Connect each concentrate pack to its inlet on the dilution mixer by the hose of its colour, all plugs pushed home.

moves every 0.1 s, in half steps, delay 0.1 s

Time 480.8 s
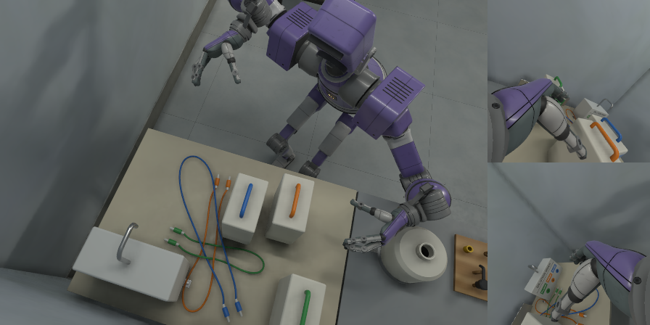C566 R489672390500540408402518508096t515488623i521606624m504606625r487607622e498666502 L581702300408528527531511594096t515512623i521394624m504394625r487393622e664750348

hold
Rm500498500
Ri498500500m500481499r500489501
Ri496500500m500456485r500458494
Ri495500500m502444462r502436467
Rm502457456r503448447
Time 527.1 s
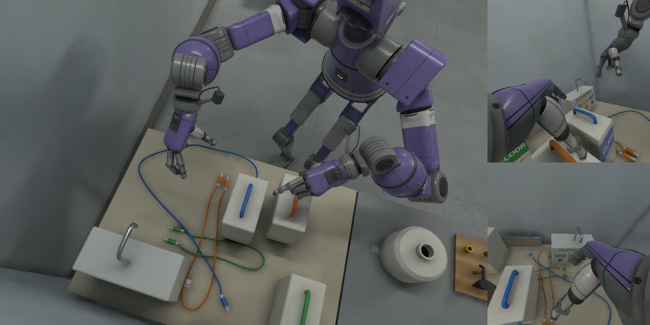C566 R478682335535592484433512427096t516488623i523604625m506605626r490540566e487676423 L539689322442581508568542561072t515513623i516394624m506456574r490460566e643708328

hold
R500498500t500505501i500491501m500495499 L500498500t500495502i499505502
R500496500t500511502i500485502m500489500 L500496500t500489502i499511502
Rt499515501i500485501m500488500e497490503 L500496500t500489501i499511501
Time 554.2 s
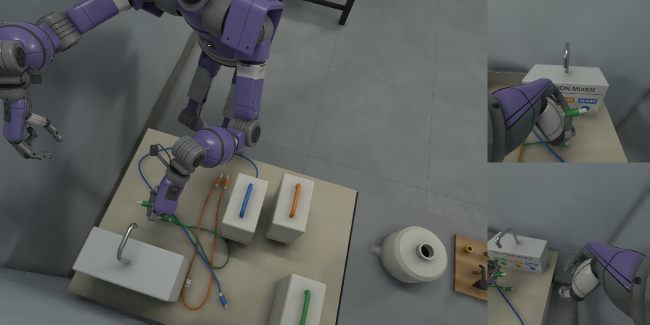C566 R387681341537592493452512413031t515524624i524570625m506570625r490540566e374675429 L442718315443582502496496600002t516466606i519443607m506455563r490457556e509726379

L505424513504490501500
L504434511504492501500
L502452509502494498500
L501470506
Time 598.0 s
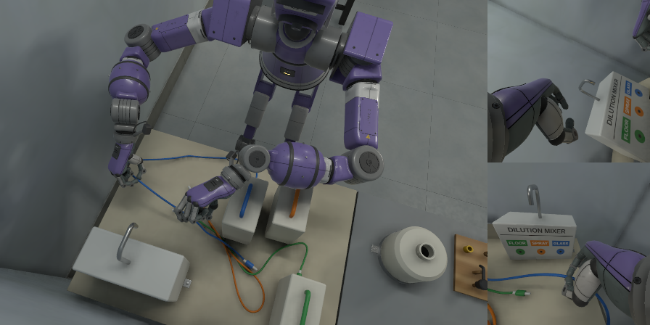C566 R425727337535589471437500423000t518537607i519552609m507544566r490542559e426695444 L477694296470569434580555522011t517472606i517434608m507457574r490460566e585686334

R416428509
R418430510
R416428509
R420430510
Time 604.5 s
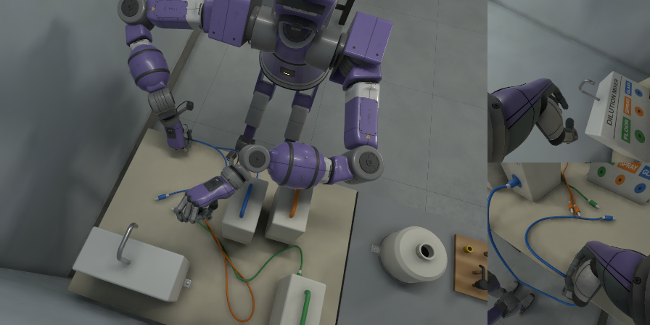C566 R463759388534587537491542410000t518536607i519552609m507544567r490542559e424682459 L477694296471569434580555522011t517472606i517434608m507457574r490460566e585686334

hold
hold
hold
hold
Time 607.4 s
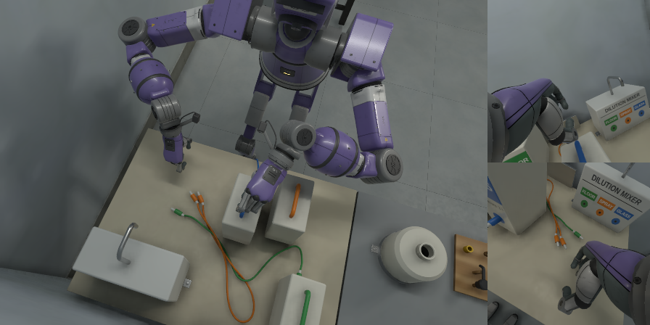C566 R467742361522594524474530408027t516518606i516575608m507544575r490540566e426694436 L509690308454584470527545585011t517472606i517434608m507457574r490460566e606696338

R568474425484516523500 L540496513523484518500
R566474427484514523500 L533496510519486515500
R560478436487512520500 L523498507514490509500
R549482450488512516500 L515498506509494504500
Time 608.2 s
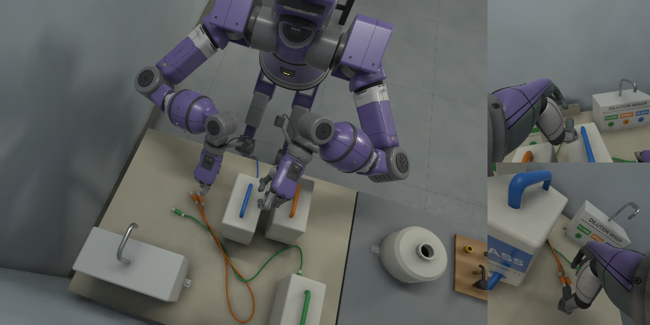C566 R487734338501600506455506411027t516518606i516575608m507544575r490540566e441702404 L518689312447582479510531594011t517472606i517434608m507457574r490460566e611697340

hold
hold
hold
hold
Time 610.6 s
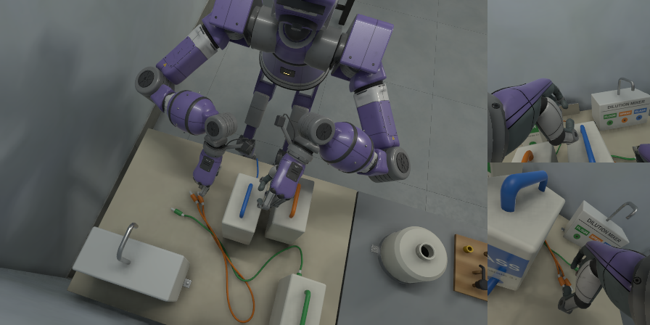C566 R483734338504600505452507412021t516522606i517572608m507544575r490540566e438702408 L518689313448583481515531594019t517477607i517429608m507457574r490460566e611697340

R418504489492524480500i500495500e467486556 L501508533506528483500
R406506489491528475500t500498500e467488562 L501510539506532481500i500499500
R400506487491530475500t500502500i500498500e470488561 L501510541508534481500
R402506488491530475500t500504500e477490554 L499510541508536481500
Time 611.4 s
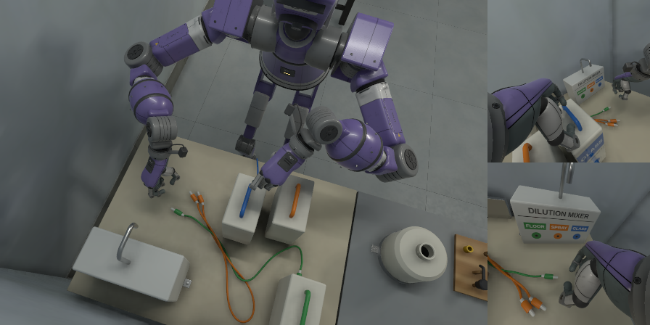C566 R447736332535593486426518435010t517528605i518562606m507544573r490540565e429698429 L519694330470595510561511578026t516482607i516425607m507457574r490460566e612691338

R402506488491530475500t500499501i499504502m500500501r500500501 L498510543506534481500
R406508489491528477500m500500501 L499512541506534481500
R416506491492526480500 L499512541509534479500
R432504493493522484500 L498512543509534479500
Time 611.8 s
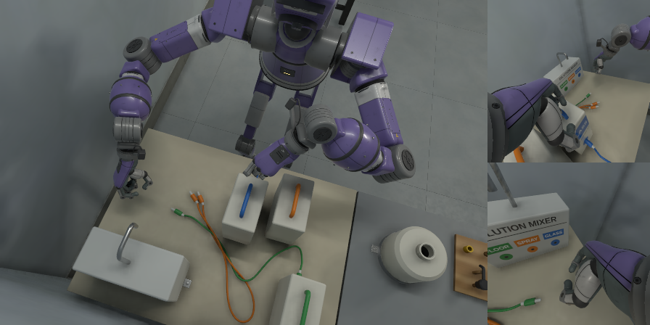C566 R427737329547584472418529450011t517528606i517565608m506544574r490540566e428698431 L519697340488597520579498561026t516482607i516425607m507457574r490460566e608689336

R450504493494516488500 L498512543508534481500
R466504496495512493500e498498498 L498514543506534481500
R484502498e496494499 L499522541504534482500
R494500501500502498500 L501532539501532488500
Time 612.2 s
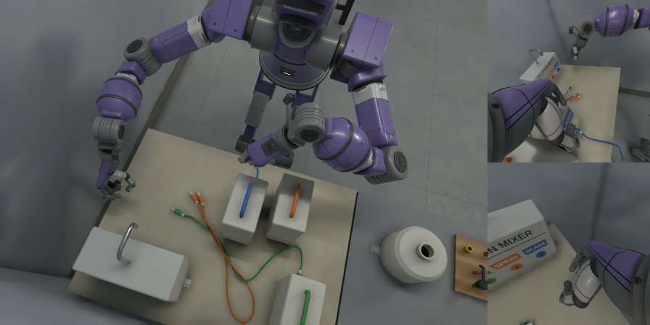C566 R418738328550579464416534458012t517528606i517566608m506544574r490540566e428698430 L520699349507596525590483540026t516482607i516425607m507457574r490460566e601688335

L506552536497532495500
R502500500500500500500 L509572533491530504500
L514592528485530511500
R500500500 L517604524482528516500e563558537
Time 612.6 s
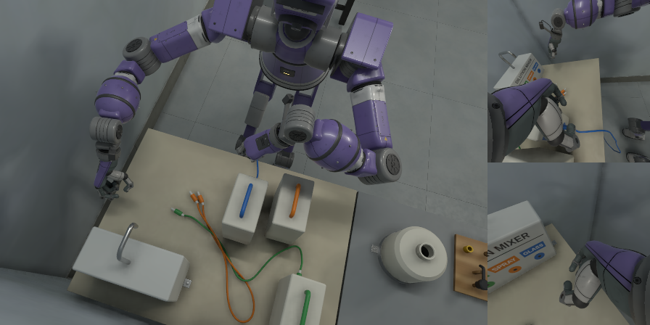C566 R418738328550579464416535458012t517528606i517566608m506544574r490540566e428698430 L521712356514597519597483519026t516482607i516425607m507457574r490460566e605697338

L518606521481526518500
L516606520481524518500
L512598517484520515500
L509588512490514510500
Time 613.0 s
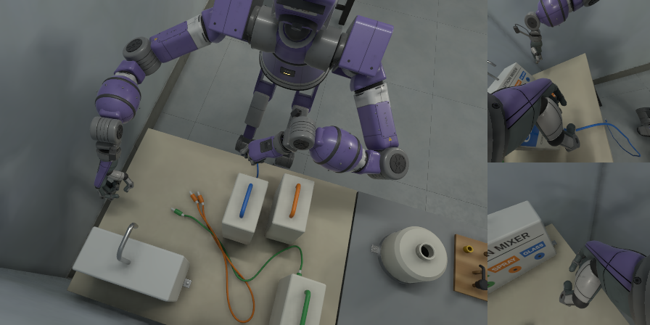C566 R418738328550579464416534458012t517528606i517566608m506544574r490540566e428698430 L524734360504600504600496502026t516482607i516425607m507457574r490460566e618708348

L507574506494508507500
L503556503497504503500
L502540500
L500524500
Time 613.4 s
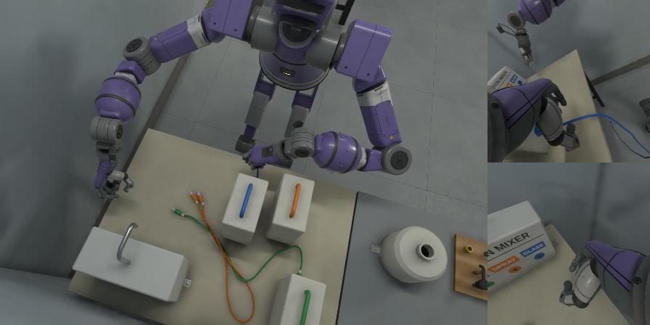C566 R418738328550579464416534458012t517528606i517566608m506544574r490540566e428698430 L525748361500600500600500496026t516482607i516425607m507457574r490460566e623713353

L500512500
L500504500
hold
hold
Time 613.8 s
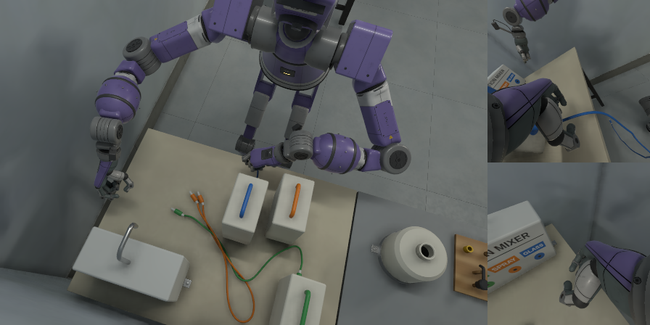C566 R418738328550579464416534458012t517528606i517566608m506544574r490540566e428698430 L525750361500600500600500496026t516482607i516425607m507457574r490460566e623713354

hold
L496504501
L491510502
L487518503
L485524505
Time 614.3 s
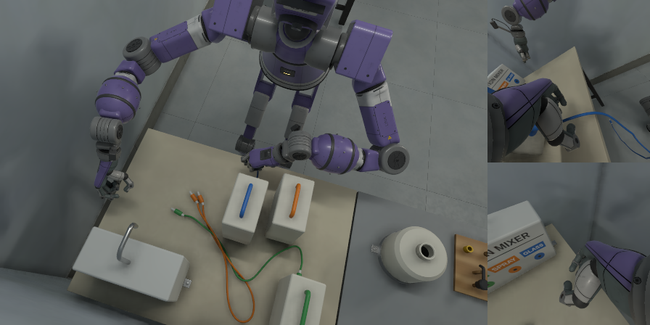C566 R418738328550579464416534458012t517528606i517566608m506544574r490540566e428698430 L524752361500600500600500496026t516482607i516425607m507457574r490460566e621715354

L485530505
L487534503
L493534503
L498530500
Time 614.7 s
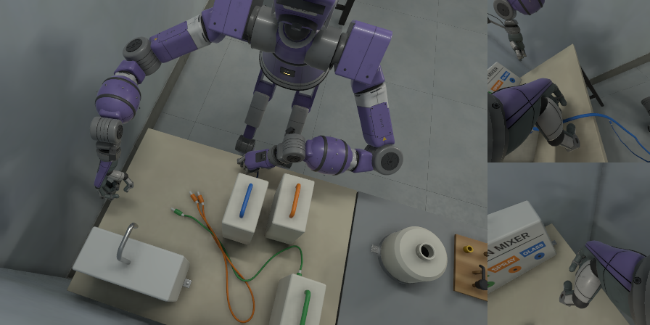C566 R418738328550579464416534458012t517528606i517566608m506544574r490540566e428698430 L521759362500600500600500496026t516482607i516425607m507457574r490460566e619718356

L500522500
L500514500
L500508500
hold
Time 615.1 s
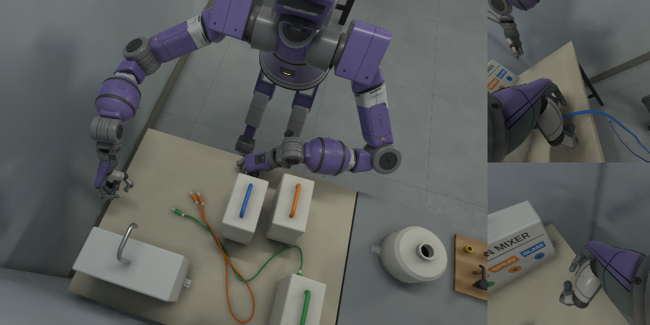C566 R418738328550579464416534458012t517528606i517566608m506544574r490540566e428698430 L521762362500600500600500496026t516482607i516425607m507457574r490460566e619719357

L500500500
hold
Lt500497500i500502500
Lt501495500i501505501
hold
Li501505500
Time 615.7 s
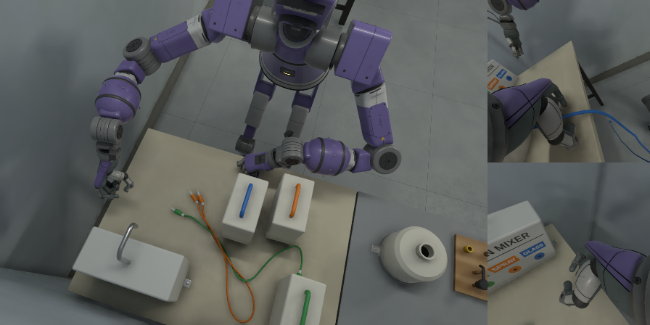C566 R418738328550579464416534458012t517528606i517566608m506544574r490540566e428698430 L521762362500600500600500496020t517478607i517429608m507457574r490460566e619719357

Li500505500
Li500505500
Lt500497500i500505500
Lt500496500i501505500
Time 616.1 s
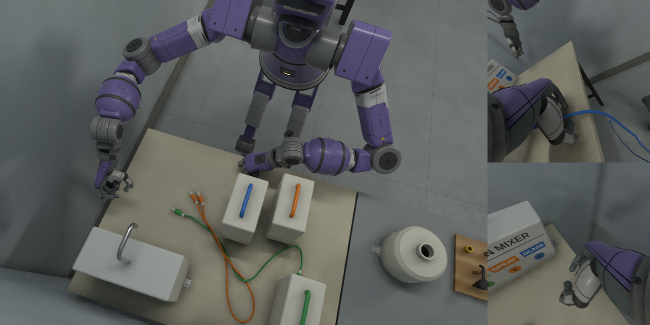C566 R418738328550579464416534458012t517528606i517566608m506544574r490540566e428698430 L521762362500600500600500496015t517476607i517434608m507457574r490460566e619719357

Lt500496500i500505500
Lt501496500i501505500
Lt500497500i500505500
Lt501497500i501505500
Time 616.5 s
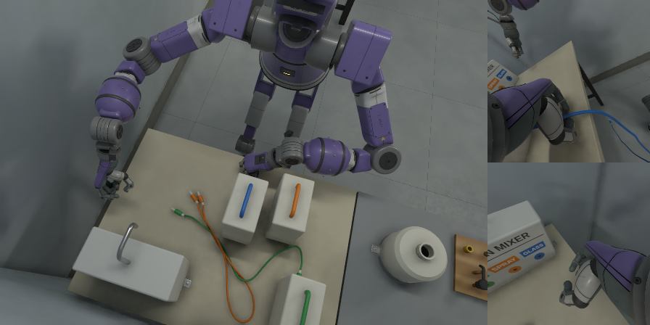C566 R418738328550579464416534458012t517528606i517566608m506544574r490540566e428698430 L521762362500600500600500496008t518471607i518440608m507457574r490460566e619719357

Lt500496500i501505500
Lt500496500i501505500
Lt500496500i501505500
Lt500496499i500505499
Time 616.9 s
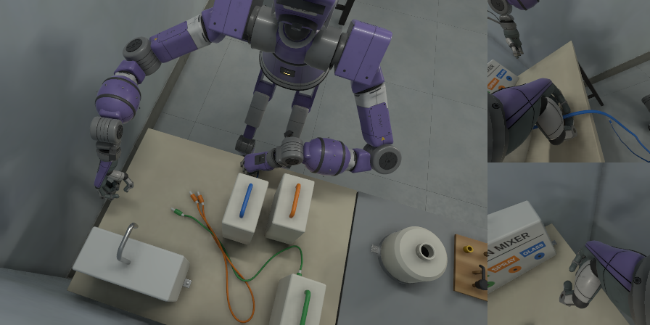C566 R418738328550579464416534458012t517528606i517566608m506544574r490540566e428698430 L521762362500600500600500496000t518467607i519446608m507457574r490460566e619719357

Lt500496500i500505499
Lt500496500i501505499
Lt500496500i501504499
Lt500495500
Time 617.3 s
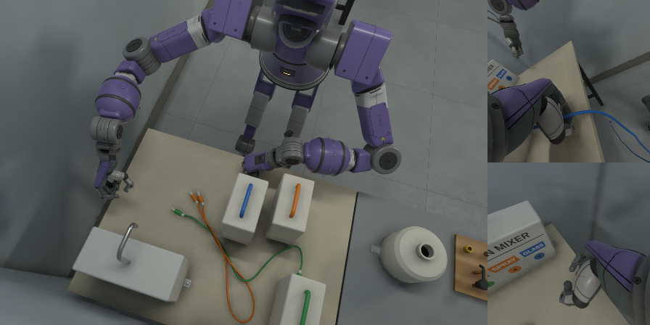C566 R418738328550579464416534458012t517528606i517566608m506544574r490540566e428698430 L521762362500600500600500496000t518463607i520451608m507457574r490460566e619719357

Lt500495499
Lt500494499
Lt500494499
Lt500494499
Lt501494498
Lt501493498i500503498
Lt501496497i500503497
Lt501494496i500506496m500500498r500499498
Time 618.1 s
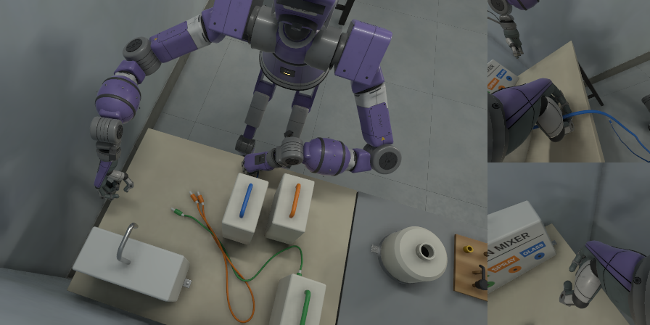C566 R418738328550579464416534458012t517528606i517566608m506544574r490540566e428698430 L521762362500600500600500496000t517459608i519449609m507457574r490460566e619719357

Lt502492494i502508494m500500497r500500497
Li502508495m500500497r500500497
Lm500500497r500500497
L500496500500500498500m500500497r500500497
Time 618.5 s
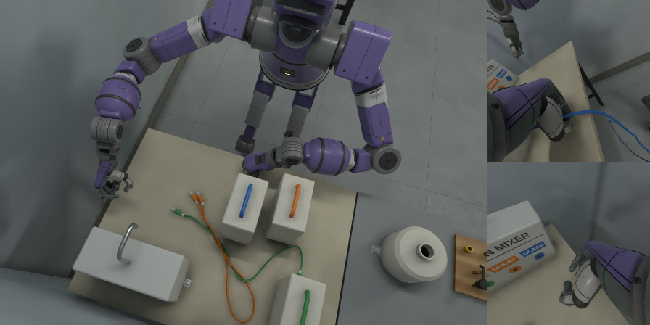C566 R418738328550579464416534458012t517528606i517566608m506544574r490540566e428698430 L521762362500600500600500496000t517459607i519449608m507457571r490460563e619719357

L498490502502500498500m500500497r500500497
L495480503504498501500m500500497r500500497
L493472505506496501500m500500497r500499497
L488468506508494500500m500500497r500499497
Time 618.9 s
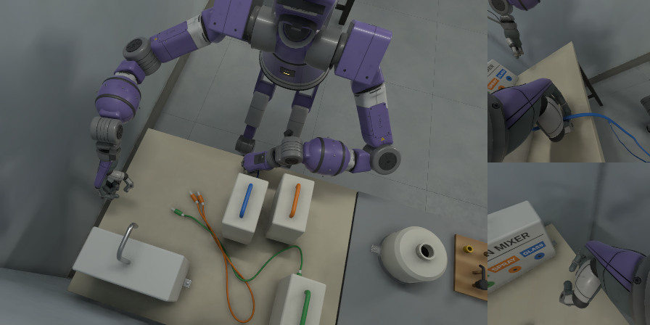C566 R418738328550579464416534458012t517528606i517566608m506544574r490540566e428698430 L521759362500600502600500497000t517459607i519449608m507457568r490460559e618719356

L480468508512492501500m500500497
L473472510514490503500m500500497r500499498
L464476512515490506500m500499498
L458482515515488507500r500499499
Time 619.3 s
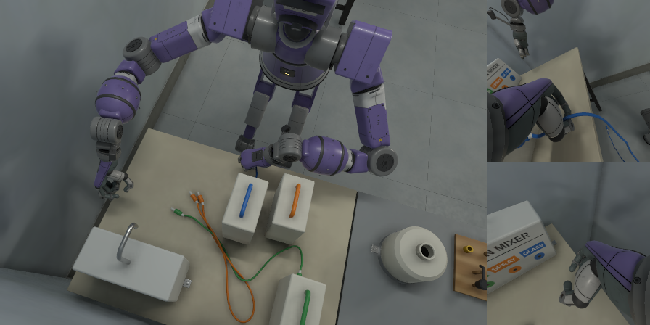C566 R418738328550579464416534458012t517528606i517566608m506544574r490540566e428698430 L516753364498599510600501504000t517459607i519449608m507457564r490458557e613719354

L453486516515486507500m500499499r500499499
L453488516515484507500e467516503
L453488516515484507500
L458490515515488507500
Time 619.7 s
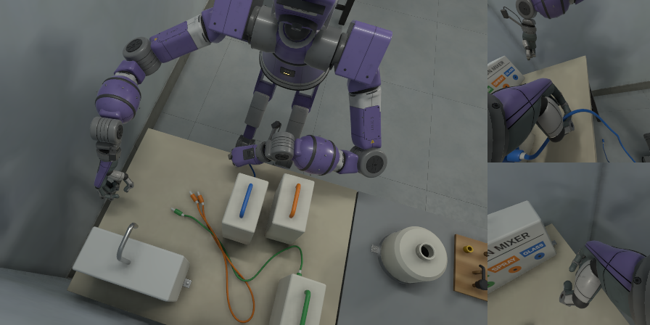C566 R418738328550579464416534458012t517528606i517566608m506544574r490540566e428698430 L506750367492597521599506514000t517459607i519449608m507455563r490457556e606723355

L462492512513490507500
L473494508507492506500
L482496506505494503500
L491498504
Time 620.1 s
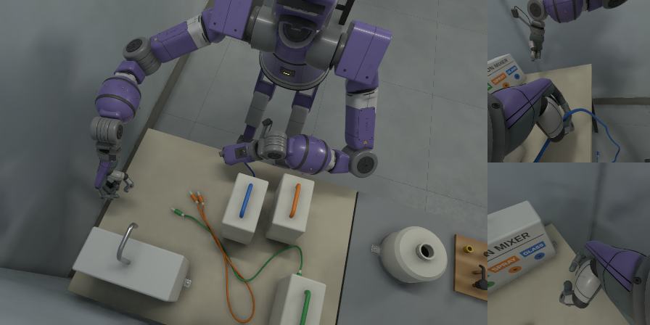C566 R418738328550579464416534458012t517528606i517566608m506544574r490540566e428698430 L500749370486595528597508521000t517459607i519449608m507455563r490457555e602725356

L495498503
hold
hold
hold
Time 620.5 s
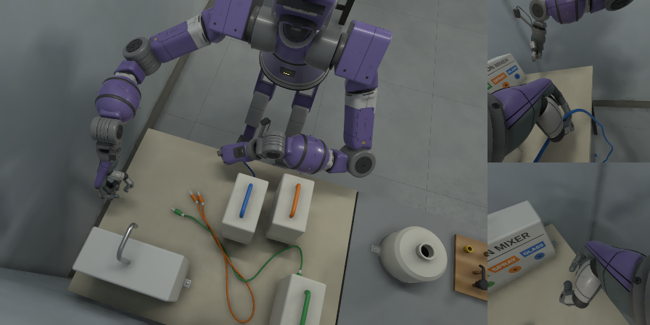C566 R418738328550579464416534458012t517528606i517566608m506544574r490540566e428698430 L499749370485595529597508522000t517459607i519449608m507455563r490457555e601726356

hold
hold
hold
hold
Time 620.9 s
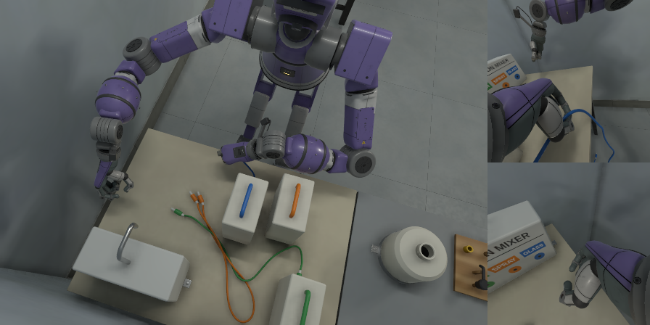C566 R418738328550579464416534458012t517528606i517566608m506544574r490540566e428698430 L499749370485595529597509522000t517459607i519449608m507455563r490457555e602726356

hold
hold
hold
hold
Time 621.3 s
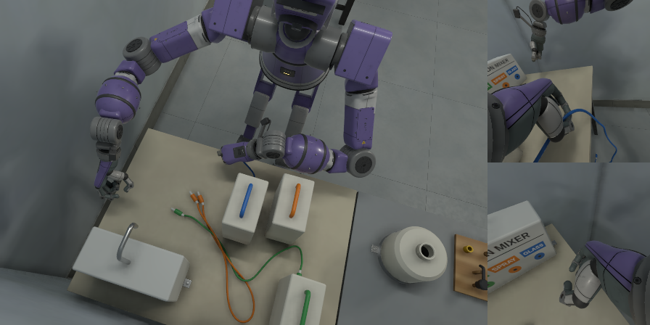C566 R418738328550579464416534458012t517528606i517566608m506544574r490540566e428698430 L499749370485595529597509522000t517459607i519449608m507455563r490457555e602726356

hold
hold
hold
hold
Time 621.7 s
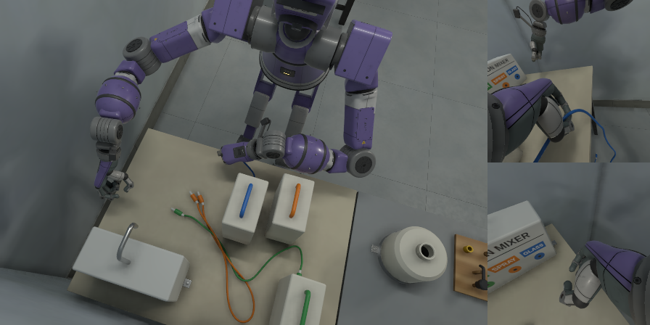C566 R418738328550579464416534458012t517528606i517566608m506544574r490540566e428698430 L499749370485595529597509522000t517459607i519449608m507455563r490457555e602726356

hold
hold
hold
hold
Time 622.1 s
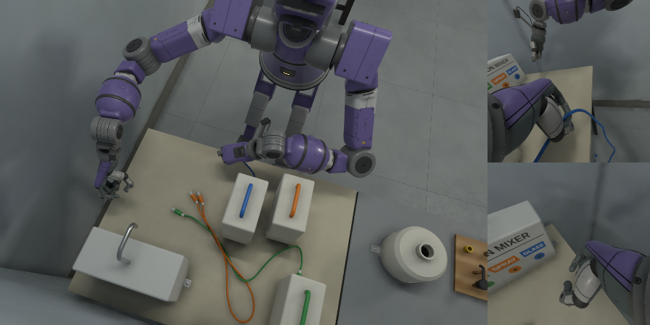C566 R418738328550579464416534458012t517528606i517566608m506544574r490540566e428698430 L499749370485595529597509522000t517459607i519449608m507455563r490457555e602726356

hold
hold
hold
hold
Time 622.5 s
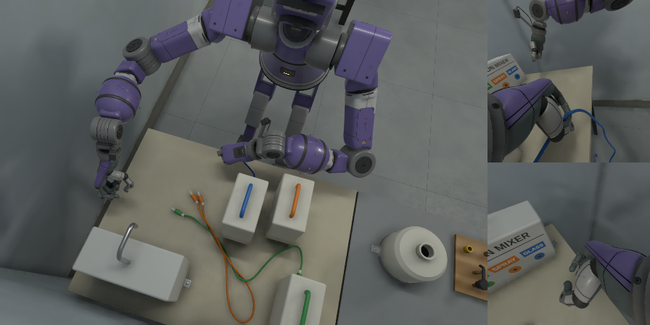C566 R418738328550579464416534458012t517528606i517566608m506544574r490540566e428698430 L499749370485595529597509522000t517459607i519449608m507455563r490457555e602726356

hold
hold
hold
hold
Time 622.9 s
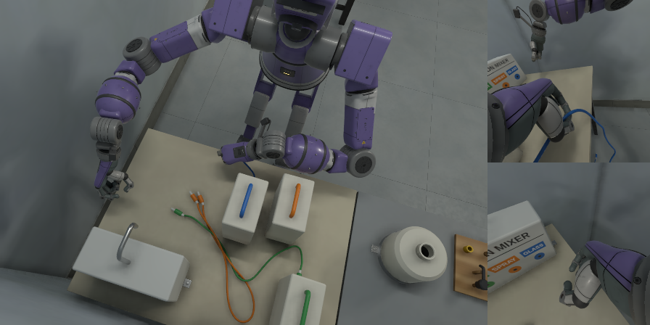C566 R418738328550579464416534458012t517528606i517566608m506544574r490540566e428698430 L499749370485595529597509522000t517459607i519449608m507455563r490457555e602726356

hold
hold
hold
hold
hold
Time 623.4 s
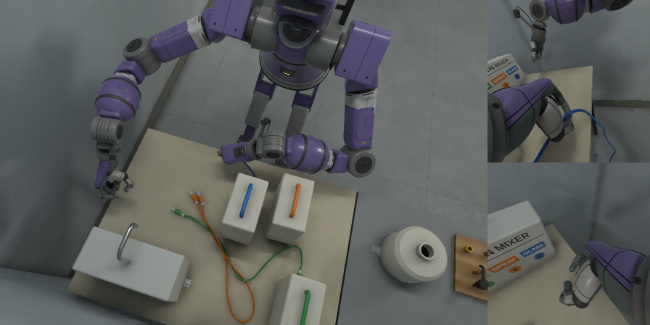C566 R418738328550579464416534458012t517528606i517566608m506544574r490540566e428698430 L499749370485595529597509522000t517459607i519449608m507455563r490457555e602726356

hold
hold
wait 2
B500498501
B499494503
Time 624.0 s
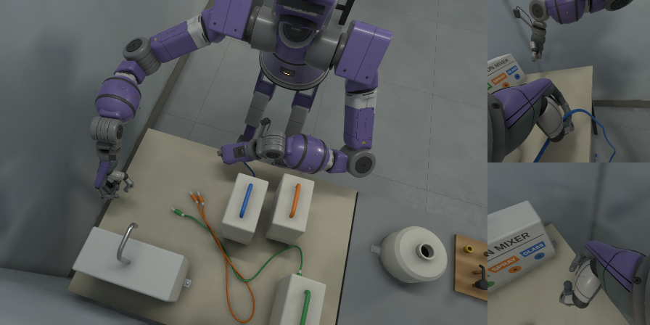C566 R418738328550579464416534458012t517528606i517566608m506544574r490540566e428698430 L499749370485595529597509522000t517459607i519449608m507455563r490457555e601726356

B498488505
B498483507
B497479509
B496475511
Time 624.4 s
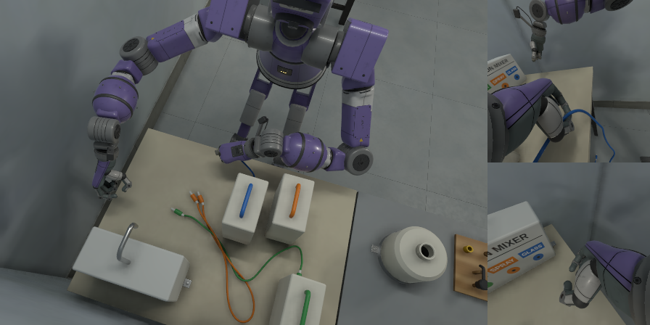C566 R415738328551579465417534457012t517528606i517566608m506544574r490540566e423698431 L495748372485595528597509523000t517459607i519449608m507455563r490457555e597726360

B495472512
B495468514
L498500502 B495465515
B495463516
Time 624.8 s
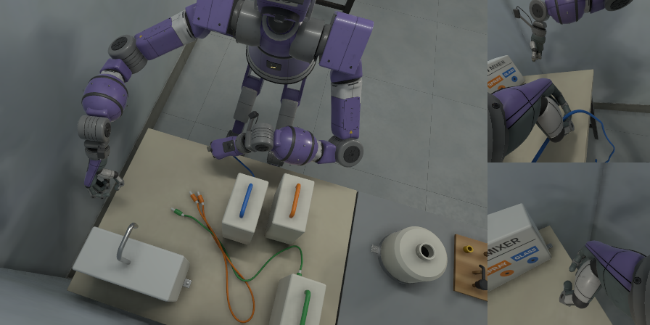C566 R409737329552579467418534454012t517528606i517566608m506544574r490540566e412698432 L487748376484595528596509527000t517459607i519449608m507455563r490457555e589725369

B495462517
B494462517
B494462517
B494461517
